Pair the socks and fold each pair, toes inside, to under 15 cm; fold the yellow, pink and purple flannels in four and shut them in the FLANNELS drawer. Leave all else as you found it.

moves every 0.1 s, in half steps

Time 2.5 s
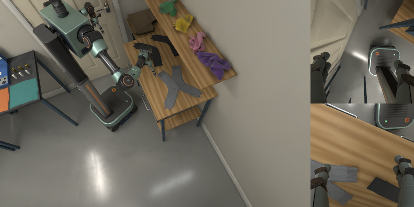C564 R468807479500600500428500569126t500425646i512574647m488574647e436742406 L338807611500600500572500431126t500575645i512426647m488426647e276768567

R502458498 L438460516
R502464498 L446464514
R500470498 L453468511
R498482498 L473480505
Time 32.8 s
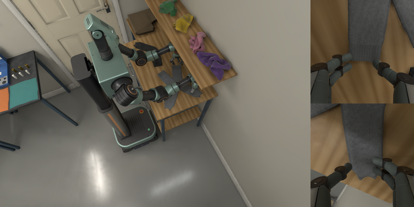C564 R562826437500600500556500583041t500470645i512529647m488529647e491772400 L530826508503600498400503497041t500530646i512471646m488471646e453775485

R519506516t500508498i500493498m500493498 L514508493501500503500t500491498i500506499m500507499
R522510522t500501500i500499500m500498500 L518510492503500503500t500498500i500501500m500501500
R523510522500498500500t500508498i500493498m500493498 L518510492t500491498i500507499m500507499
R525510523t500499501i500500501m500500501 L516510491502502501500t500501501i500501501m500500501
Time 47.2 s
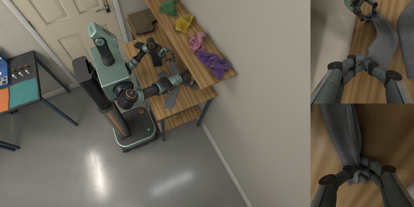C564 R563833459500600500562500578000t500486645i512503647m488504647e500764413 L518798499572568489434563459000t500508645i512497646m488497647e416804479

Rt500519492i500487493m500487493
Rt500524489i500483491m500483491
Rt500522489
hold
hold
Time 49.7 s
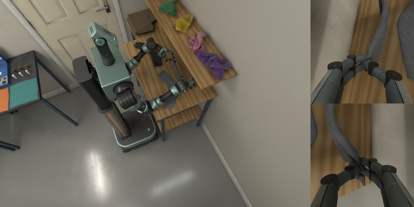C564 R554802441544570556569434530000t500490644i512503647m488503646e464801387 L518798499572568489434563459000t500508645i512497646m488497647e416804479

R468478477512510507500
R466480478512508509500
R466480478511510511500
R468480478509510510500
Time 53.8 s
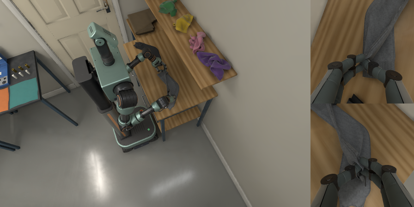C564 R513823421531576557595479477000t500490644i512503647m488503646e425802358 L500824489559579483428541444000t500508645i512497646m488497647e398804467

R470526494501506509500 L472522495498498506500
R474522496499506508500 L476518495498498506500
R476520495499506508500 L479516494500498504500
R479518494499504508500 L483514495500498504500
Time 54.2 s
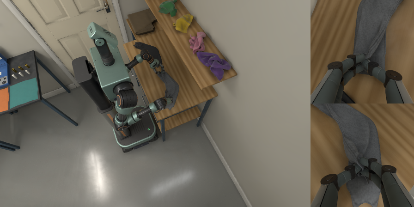C564 R508829419529578556595485472000t500490644i512503647m488503646e418800360 L495828488556581483428538442000t500508645i512497646m488497647e393804466

R484510496 L486510497
hold
hold
R500500500
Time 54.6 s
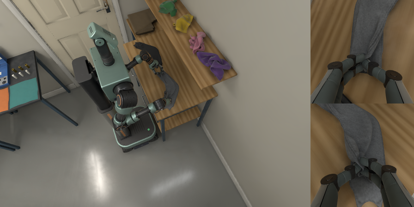C564 R506830419527579555595487471000t500490644i512503647m488503646e417799360 L493830488555582484428537442000t500508645i512497646m488497647e392804465

hold
hold
L500498500
L502500501
hold
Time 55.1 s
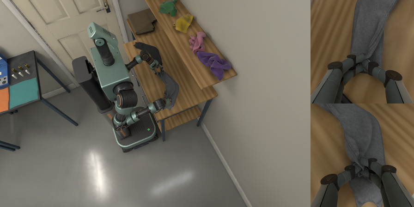C564 R506830419527579555595487472000t500490644i512503647m488503646e417799359 L493830488555582484428537442000t500508645i512497646m488497647e392804466

hold
hold
R506498496 L503498499
R513498490 L506498500
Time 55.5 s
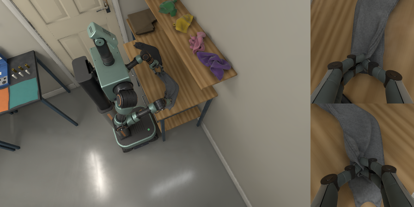C564 R507830419527579555595487471000t500490644i512503647m488502646e418800359 L494830488555582484428537442000t500508645i512497646m488497647e392804465

R516500487 L510498502
R515500489 L508498501
R511498494 L504500500
R503498497
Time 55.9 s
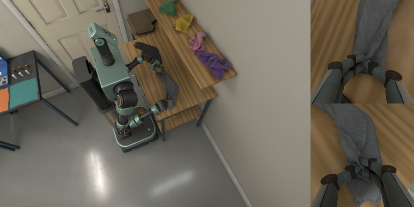C564 R510830417527579555595487471000t500490644i512502647m488502646e423800352 L496830488555582484428537442000t500508645i512497646m488497647e394804466

hold
hold
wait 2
R497500501
hold
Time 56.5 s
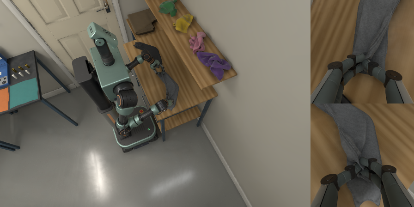C564 R509830417527579555595487472000t500490644i512502647m488502646e423800352 L495830488555582484428537442000t500508645i512497646m488497647e394804466

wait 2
Rt500517491i500487492m500488493 Lt500482491i500513493m500514493
Rt500503497i500502497m500502498 Lt500497497i500498498m500499498
Rt500487500i500516499m500517500 Lt500514500i500483500m500484500
Rt500481502i500523501m500523501 Lt500521501i500477501m500477500
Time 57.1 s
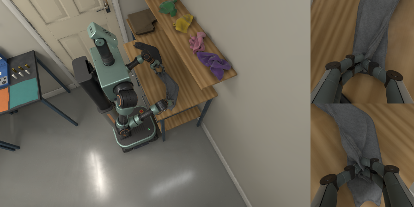C564 R509830417527579555595487472001t500488643i512507645m488507645e422800353 L495830488555582484428537442000t500510644i512493645m488493646e394804466

Rt500481502i500522501m500522501 Lt500521501i500478501m500479500
Rt500491501i500513501m500513501 Lt500510500i500488500m500487500
Ri500505500 Lt500503500i500495500
hold
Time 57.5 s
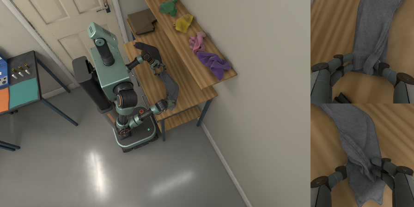C564 R509830417527579555595487471039t500471646i512527647m488527647e422800353 L495830488555582484428537442039t500529645i512473647m488473646e394804466

hold
hold
R498496499 L498494499
R498484499e497486501 L498484499e501486498
R498468499e497468501 L500468500e500468500
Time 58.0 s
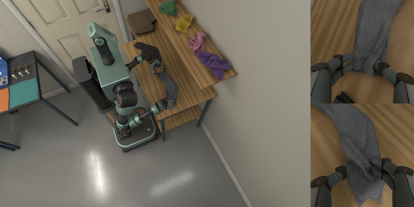C564 R509828417527579555595487471039t500471646i512527647m488528647e422799352 L495828488555582484428537442039t500529645i512473647m488472646e394803466

R500454500e499456502 L500454500e500456500
R498446499e502456501 L497446501e503456499
R498446499e502458501 L498446499e503456499
R498452499e500458500 L498452499e503458499
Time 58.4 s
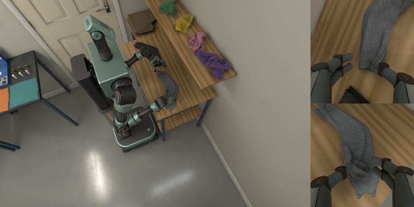C564 R509817417527579555595487471039t500471646i512527647m488528647e423790353 L495817488555582484428537442039t500529645i512473647m488472646e395794466

R500456500e499458502 L498456499e500458500
R500458500e499458502 L498456499e500458500
R498456499e498458499 L498456499e500458500
R498456499e498456499 L500456500e500458500
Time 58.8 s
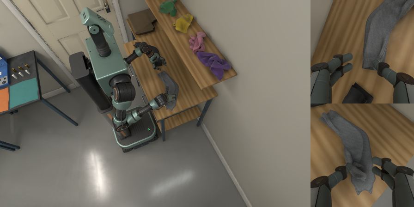C564 R509808417527579555595487471039t500471646i512527647m488528647e423781353 L495808488555582484428537442039t500529645i512473647m488472646e395785465

R498462499e496456500 L498462499e497456501
R498476499e495462502 L497476501e494462500
hold
L498498499
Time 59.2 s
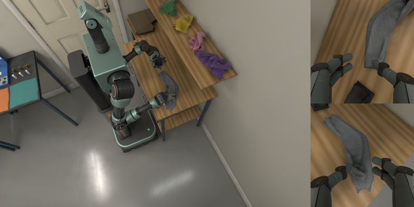C564 R509804417527579555595487471039t500471646i512527647m488528647e422774353 L495804488555582484428537442039t500529645i512473647m488472646e394777466

hold
hold
hold
B498501500
B489504500
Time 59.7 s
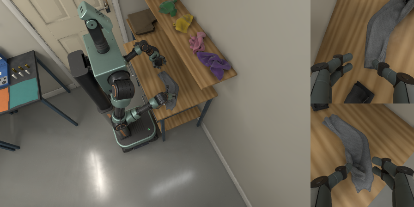C564 R509804417527579555595487471039t500471646i512527647m488528647e422774352 L495804488555582484428537442039t500529645i512473647m488472646e394778466

B474508499
B459513498
R486492499 B451516498
B452516498
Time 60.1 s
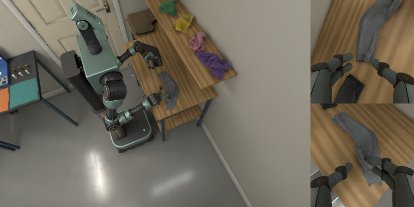C564 R494804415527579555595487471039t500471646i512527647m488528647e406774351 L480804487555582483427537442039t500529645i512473647m488472646e378778464

B460513499
B474508499
hold
hold
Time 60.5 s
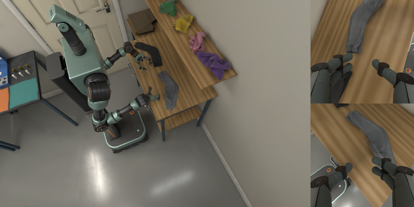C564 R479804414528579555595486471039t500471646i512527647m488528647e394774351 L466803486555582483427537442039t500529645i512473647m488472646e366778464

L511502500
hold
hold
hold
